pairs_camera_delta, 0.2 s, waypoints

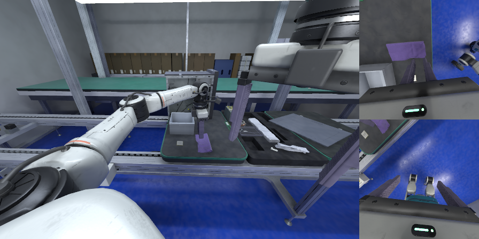R 166 56 217, 0 88 48, 68 35 -64, 128. L 118 83 670, 9 87 48, 3 48 -88, 26. Camera 501, 0 -88 -48

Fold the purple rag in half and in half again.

L: position x=-1 y=+3 z=+6 rotation rx=+0.0 ry=-7.5 rz=-4.1
